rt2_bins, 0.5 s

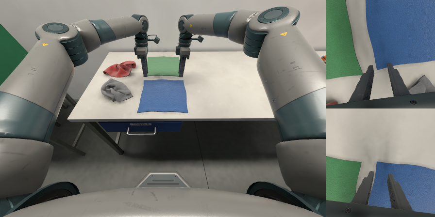R 751 -116 868, -9 0 -100, -100 0 9, 35. L 752 113 868, -9 0 -100, -100 0 9, 35. Base. Head 0 52. Camera 132 0 1291, 61 0 -79, 0 -100 0

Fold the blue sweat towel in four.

0 127 123 98 128 131 128 185 128 128 98 128 131 128 185 128 128 128 128 128
